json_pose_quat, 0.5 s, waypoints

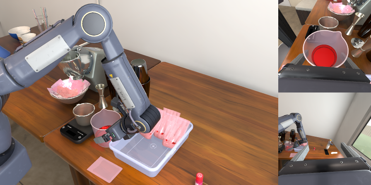R 400 -26 477, 31 95 -7, 87 -26 41, 110. L 173 505 47, -78 -3 -63, -3 100 0, 110. Camera 732 49 683, -55 62 -56, 77 64 -4
{"right": {"position": [0.400, -0.026, 0.477], "rotation": [0.273, -0.490, -0.544, -0.625], "gripper": 0.110}, "left": {"position": [0.173, 0.505, 0.047], "rotation": [0.431, 0.015, -0.902, 0.008], "gripper": 0.110}}

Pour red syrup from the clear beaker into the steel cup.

{"right": {"rotation": [0.273, -0.489, -0.544, -0.625]}, "left": {"gripper": 0.080}}
